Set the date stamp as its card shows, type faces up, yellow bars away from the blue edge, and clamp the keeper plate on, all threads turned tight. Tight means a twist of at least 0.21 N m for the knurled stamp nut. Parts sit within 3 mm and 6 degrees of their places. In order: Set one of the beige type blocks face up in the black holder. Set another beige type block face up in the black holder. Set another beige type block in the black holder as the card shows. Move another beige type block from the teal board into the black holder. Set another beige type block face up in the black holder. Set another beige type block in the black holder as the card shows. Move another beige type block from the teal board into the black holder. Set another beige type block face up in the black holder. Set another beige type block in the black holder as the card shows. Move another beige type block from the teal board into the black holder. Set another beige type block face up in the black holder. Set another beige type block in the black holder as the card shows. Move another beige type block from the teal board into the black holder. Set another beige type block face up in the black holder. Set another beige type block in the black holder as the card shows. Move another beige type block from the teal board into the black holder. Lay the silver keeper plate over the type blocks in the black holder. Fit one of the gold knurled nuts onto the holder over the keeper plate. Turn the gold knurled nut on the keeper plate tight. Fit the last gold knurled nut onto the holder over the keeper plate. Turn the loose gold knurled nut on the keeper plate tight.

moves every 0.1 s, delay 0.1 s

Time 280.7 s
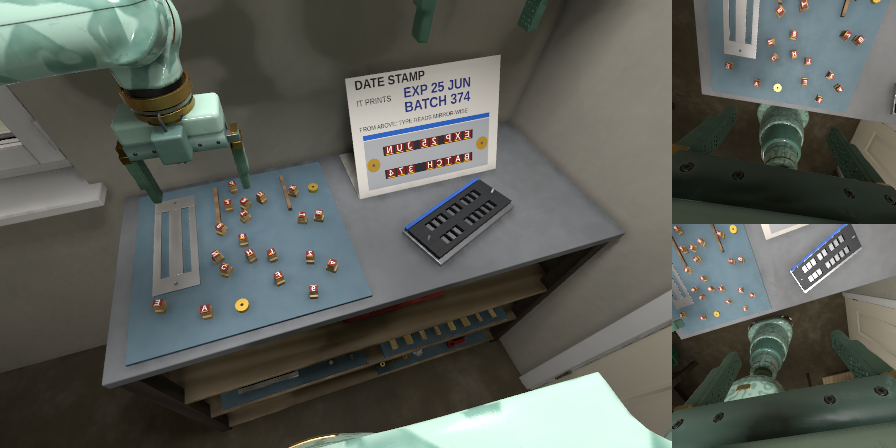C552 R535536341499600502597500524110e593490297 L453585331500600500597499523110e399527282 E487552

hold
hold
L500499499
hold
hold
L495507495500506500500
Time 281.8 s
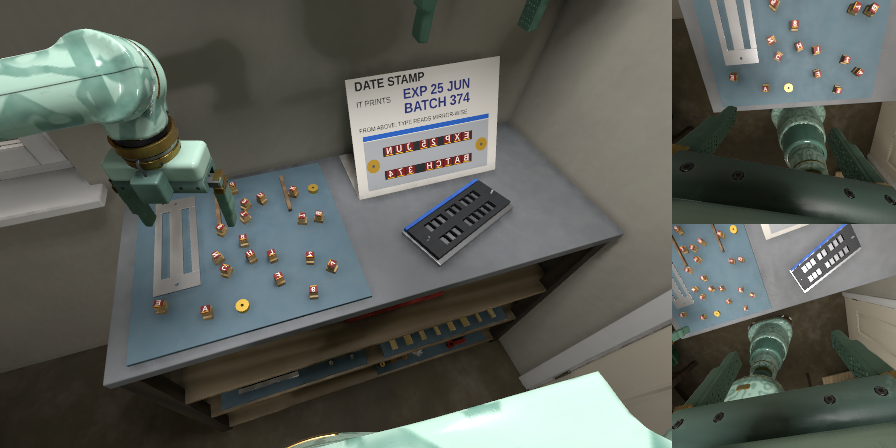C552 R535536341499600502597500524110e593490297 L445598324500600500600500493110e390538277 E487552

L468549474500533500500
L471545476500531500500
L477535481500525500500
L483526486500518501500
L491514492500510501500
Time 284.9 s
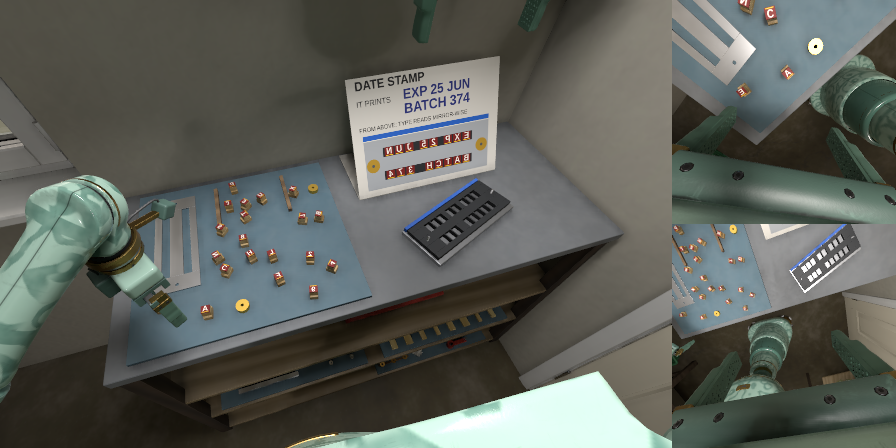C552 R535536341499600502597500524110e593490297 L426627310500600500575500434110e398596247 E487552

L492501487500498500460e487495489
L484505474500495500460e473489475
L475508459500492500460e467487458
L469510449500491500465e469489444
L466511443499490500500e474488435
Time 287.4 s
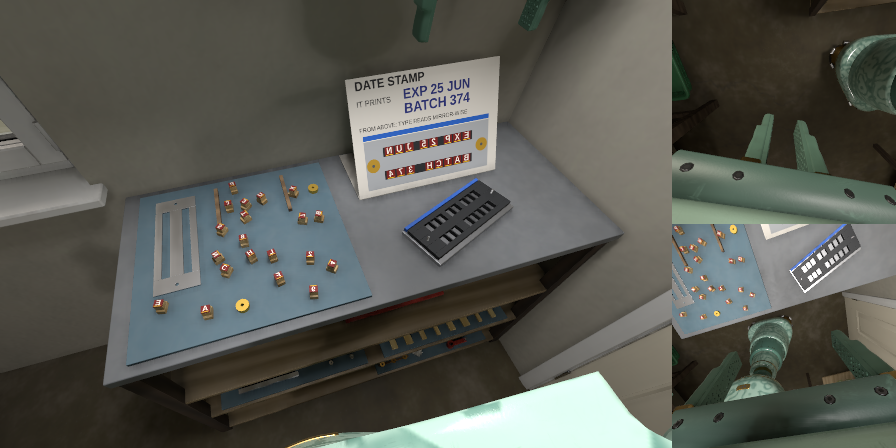C552 R535536341499600502597500524110e593490297 L362647205500600500600500495026e417582158 E487552

B502498494
B506494485
B510489473
B514484462
B518480452
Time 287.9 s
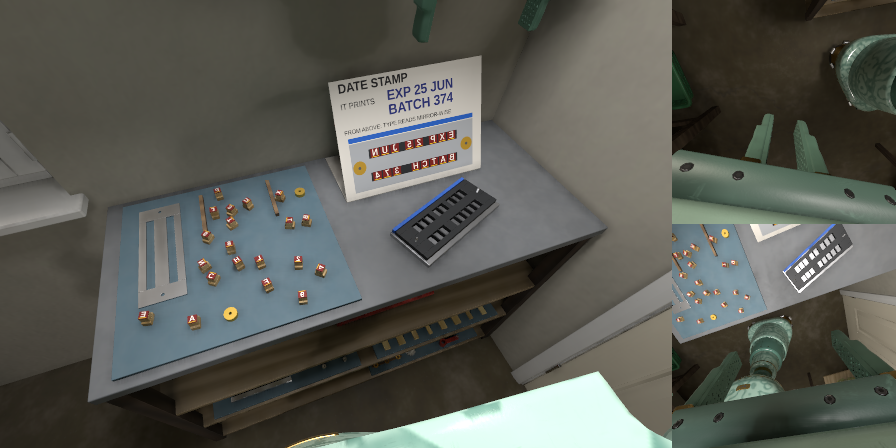C552 R535536341499600502597500524110e592490298 L363648205500600500600500495026e418582156 E487552

B522476443
B524473435
B526470429
B527468424
B529467421
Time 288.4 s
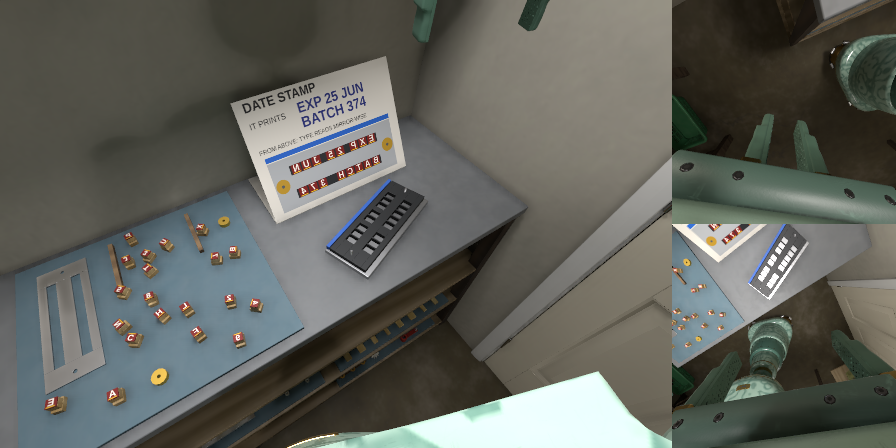C552 R535536341499600502597500524110e594490297 L363648205500600500600500495026e417582158 E487552

B529466419
B529465418
B529466420
B528468423
B526470428
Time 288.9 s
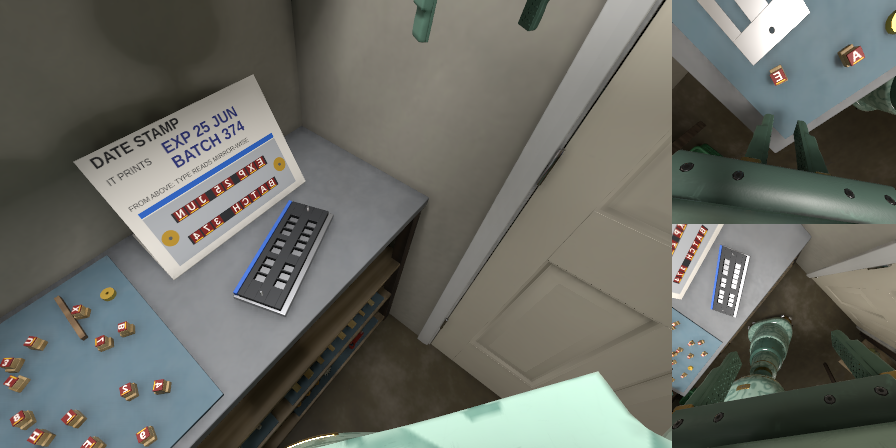C552 R535536341499600502597501524110e590490297 L362648205500600500600500495026e418582153 E487552

B524472434
B522476442
B518480451
B515484460
B511488471
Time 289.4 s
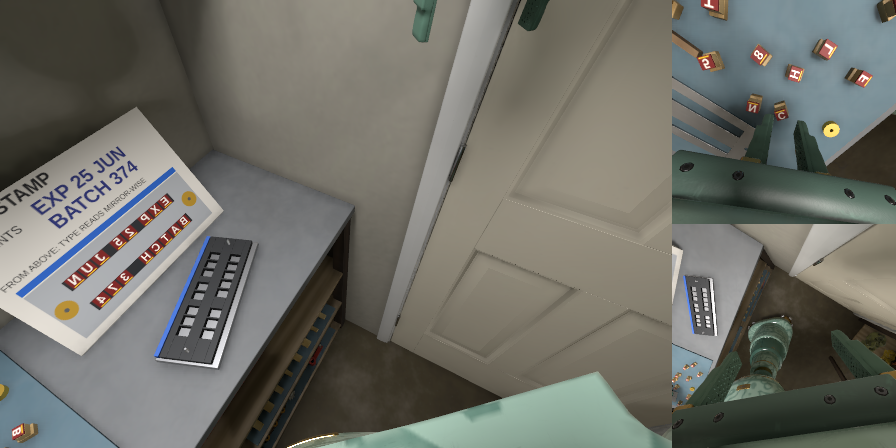C552 R535536341499600502597501524110e591490297 L362647204500600500600500495026e417582155 E487552

B507493482
hold
hold
hold
hold
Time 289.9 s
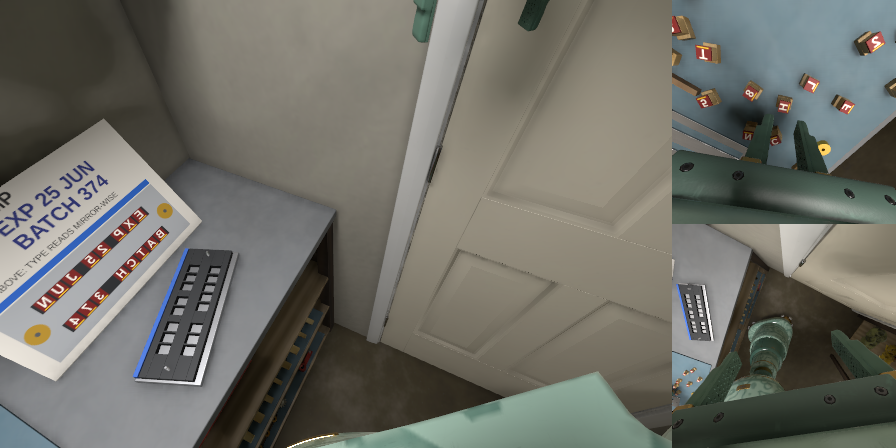C552 R535536341499600502597500524110e594490297 L363648205500600500600500495026e417582158 E487552

hold
hold
hold
hold
E509500
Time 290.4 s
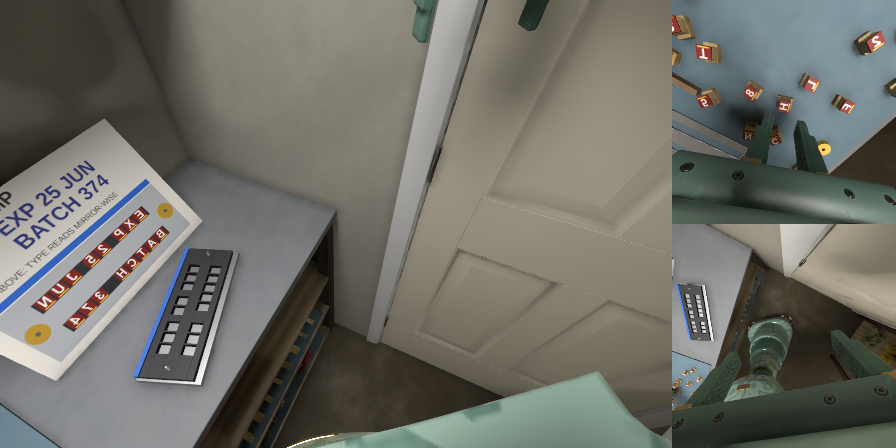C552 R535536341499600502597500524110e593490297 L363648205500600500600500495026e417582158 E487552

E532499
E565499
E598498
E625498
E640498
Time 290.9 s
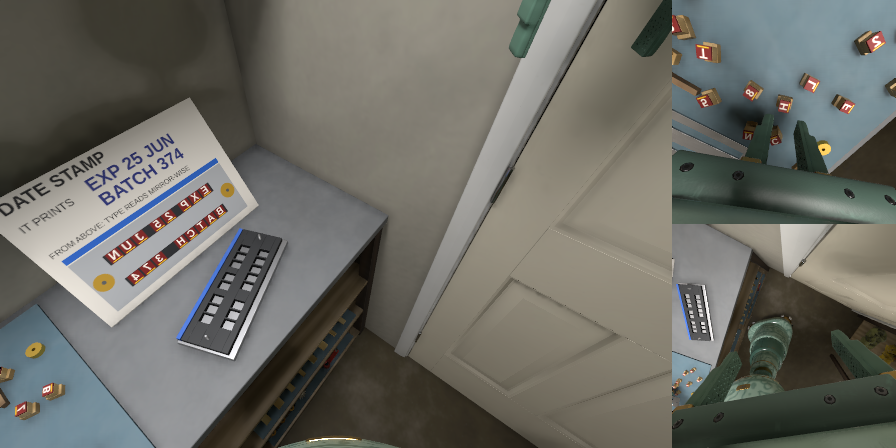C552 R564536327500600502600500496110e608490269 L361648243500600500595500467026e400583183 E503552

E642498
E629498
E604498
E568498
hold
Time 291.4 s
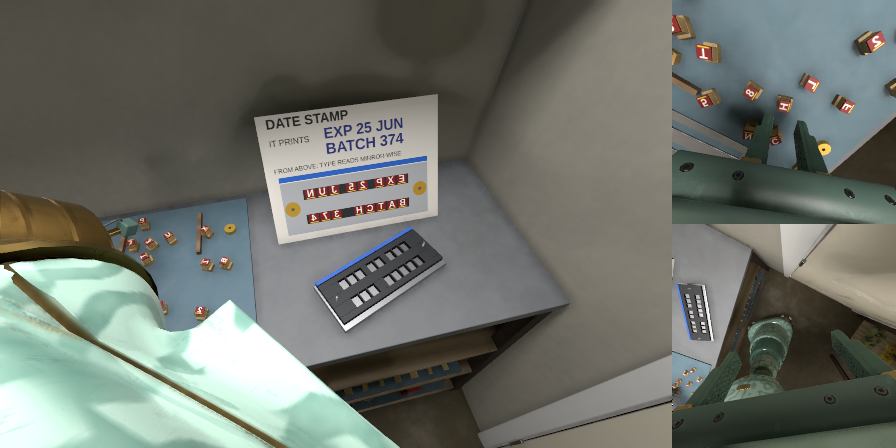C551 R610536266501600502575500434110e608490192 L399648327500600500553500415026e393583256 E541551

hold
hold
hold
hold
hold
L501505501
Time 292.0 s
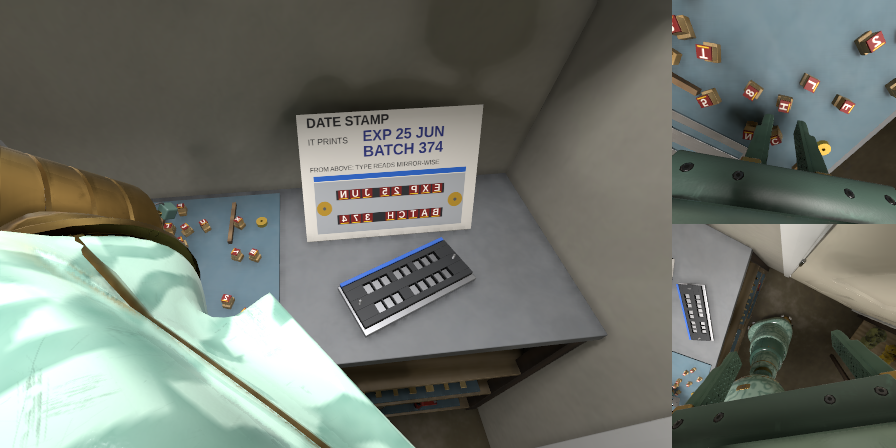C551 R613536256501600502570500428110e605490184 L408648335500600500546500411026e395583264 E546551

L502511502
L503513503
L503510502
L501506501
hold
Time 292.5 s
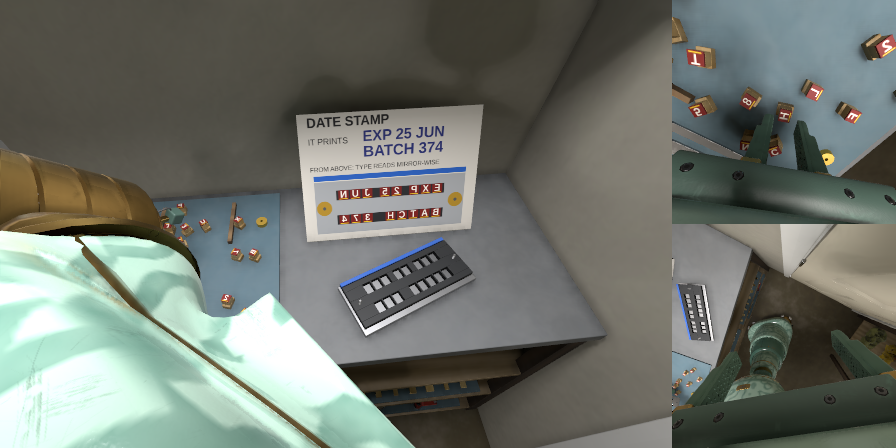C551 R613536256501600502570500428110e605490184 L409653336500600500546500411026e397585266 E546551

hold
L500499500
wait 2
L500508500
L500516500
L500519499
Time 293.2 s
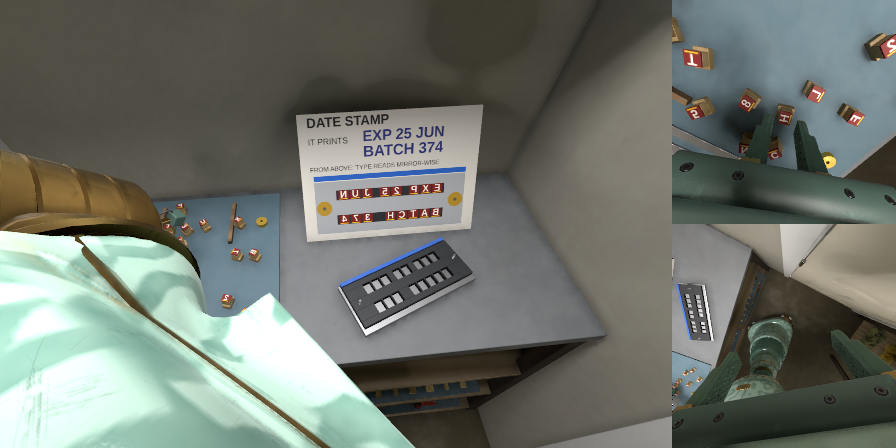C551 R613536256501600502570500428110e605490184 L409655337500600500546500411026e397586266 E546551

L500517499
L501511499
L500505500500500500474
hold
hold
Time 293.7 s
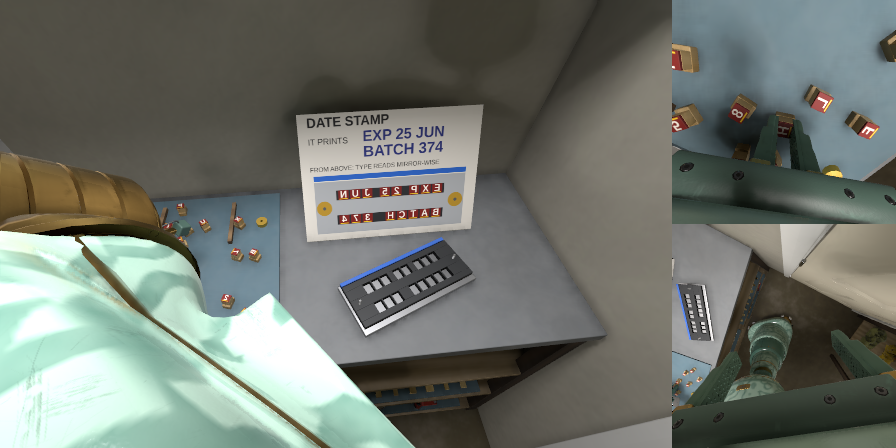C551 R613536256501600502570500428110e605490184 L409662336500600500546500411015e400589266 E546551

L500500500
L500498500
L500487500e498497497
L503475500
L520473500
L540477500
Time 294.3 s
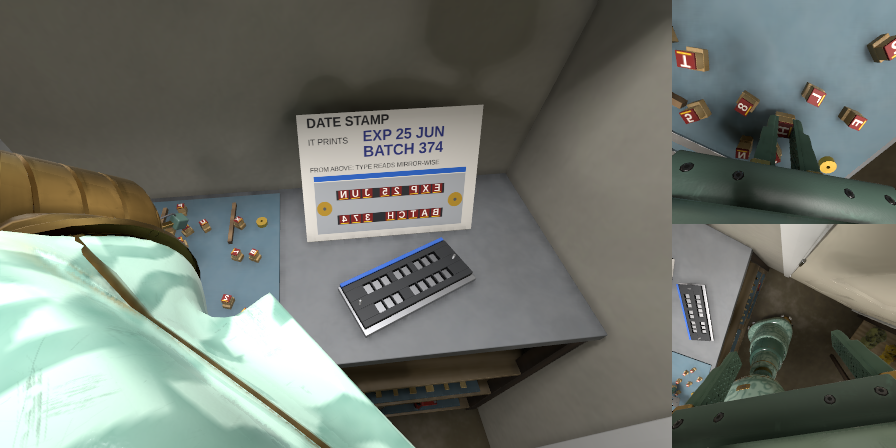C551 R613536256501600502570500428110e605490184 L410655336500600500546500411015e399588266 E546551

L555485500
L562493500e507511520
L564498500e512516524
L565500500e515517528
L565500500e519517532
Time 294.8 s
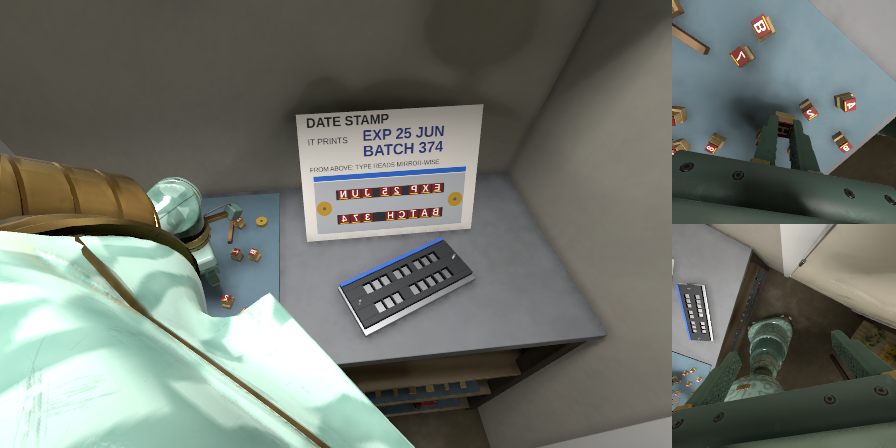C551 R613536256501600502570500428110e605490184 L437650336500600500546500411015e400590274 E546551

L564500500e524519534
L565499501e530520534
L565499501e536520533
L565500500e542520530
L565500499e547520527
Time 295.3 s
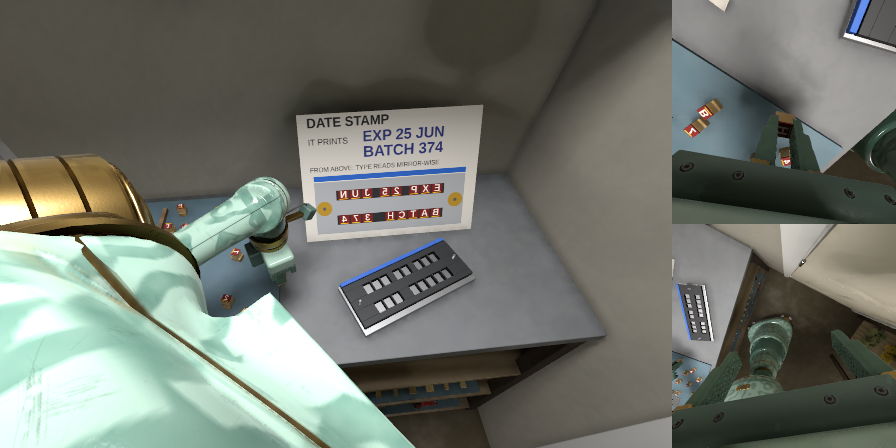C551 R613536256502600502570500428110e605490184 L474650337500600500546500411015e414600291 E546551

L564499499e551519522
L564499500501500500500e555516518
L564500500e558512514
L564499500e559508511
L564499500e559504508
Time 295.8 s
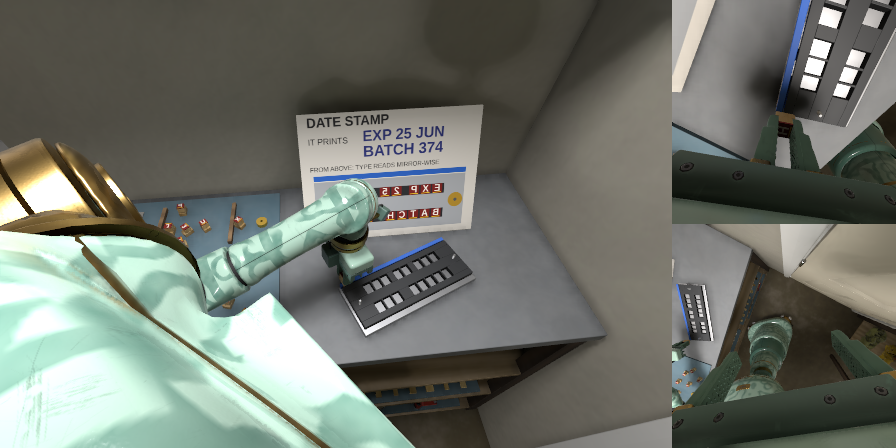C551 R613536256502600502570500428110e605490184 L508650337499600500547500411015e442609303 E546551

L563499500
L558500499
L550500499
L537501499
L525501499
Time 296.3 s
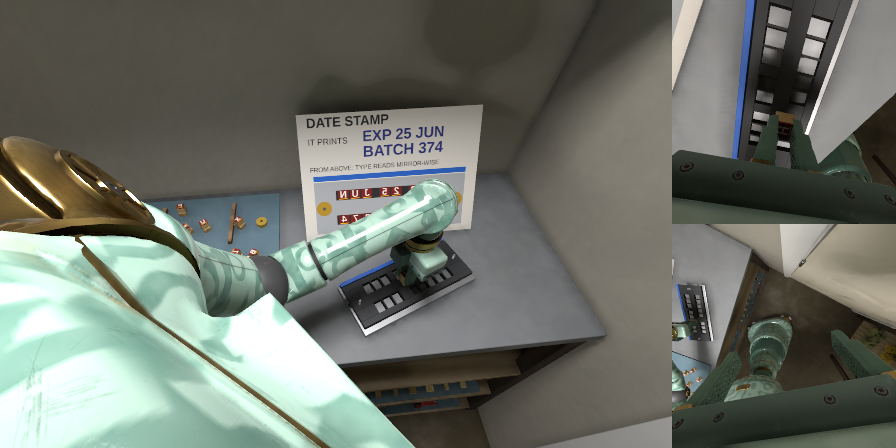C551 R613536256501600502570500428110e605490184 L538650337499600500547501411015e471608307 E546551

L512501499
L504500500
hold
hold
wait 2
L499504498
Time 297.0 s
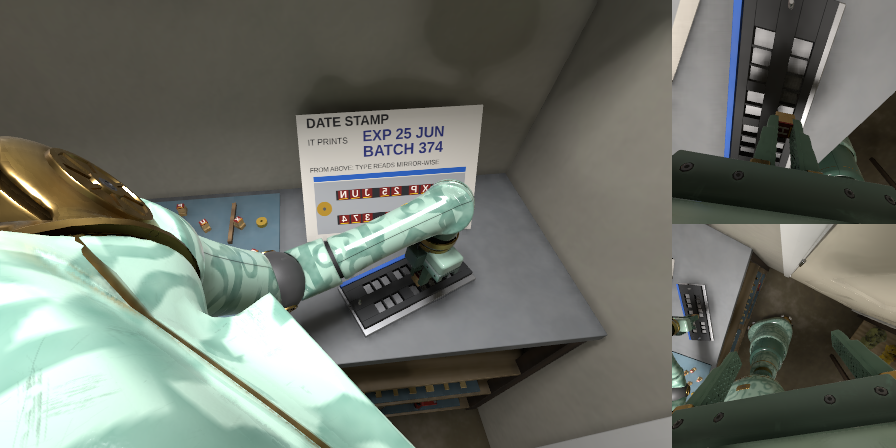C551 R613536256501600502570500428110e605490184 L543650337500600500547500412015e477606308 E546551

L498508496
L499512497
L499515499
L500514500
L499512500
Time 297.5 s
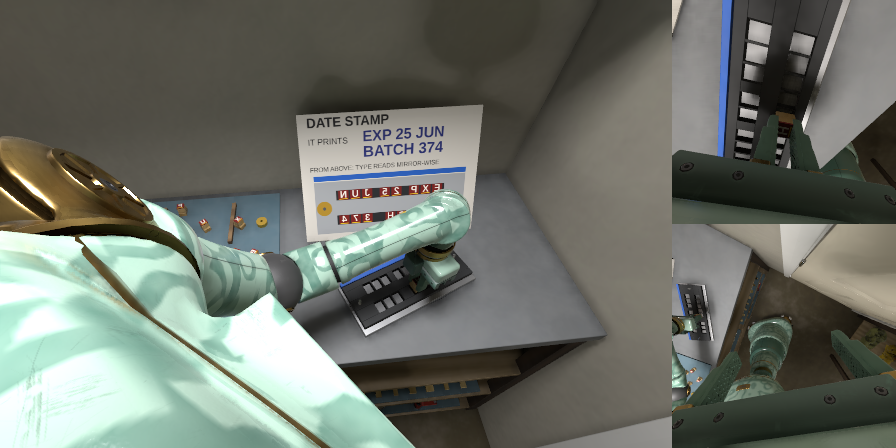C551 R613536256501600502570500428110e605490184 L542656336499600500547500412015e476607308 E546551

L500509500
L500509500
L500505500
hold
hold
L499501500500500500512
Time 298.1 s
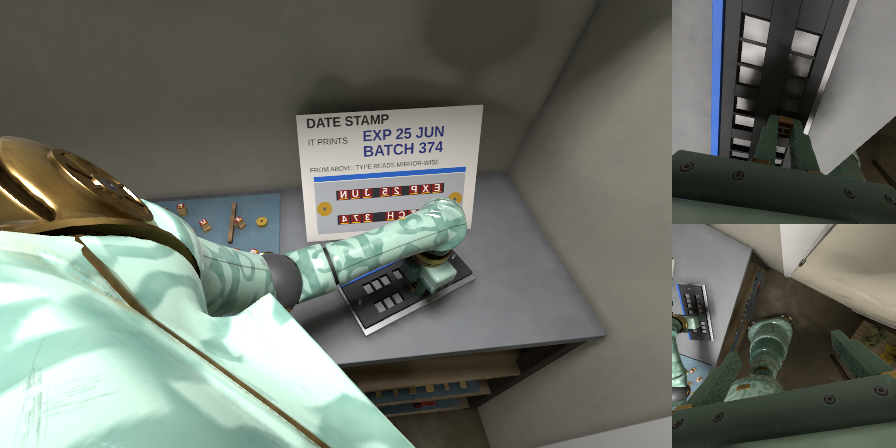C551 R613536256501600502570500428110e605490184 L543660336500600500547500412015e476607308 E546551

hold
hold
hold
L499493499
L497480499500501500500
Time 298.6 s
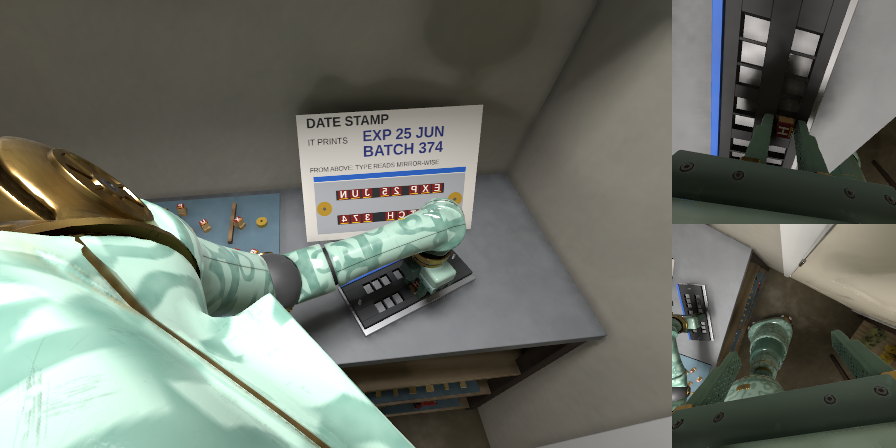C551 R613536256501600502570500428110e605490184 L542660336500600500547500411027e476607308 E546551

L483475499500504500500
L459482498500508500500
L440491496500511501500
L433496496500512501500
L432499496499513500500
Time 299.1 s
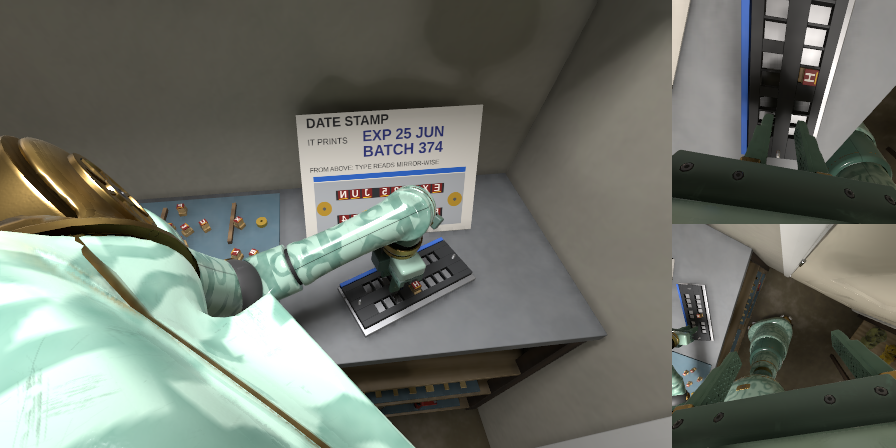C551 R613536256501600502570500428110e605490184 L524651335500600501535501406027e462609306 E546551

L432500496499514500500e433492493
L432500495499513501500e434487490
L432500495499513501500e435480488
L432500495500513501500e436474485
L432500496500513501500e439470480
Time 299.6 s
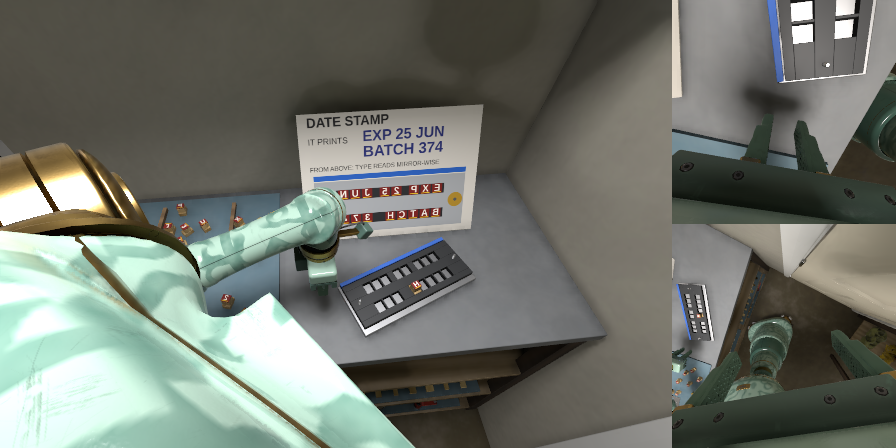C551 R613536256501600502570501428110e605490184 L489651332500600500512500401027e427604302 E546551

L432501495499513501500e444467475
L432500496499513500500e450466470
L436500496500513500500e459468467
L442502496500512501500e470473467
L453503496500509501500
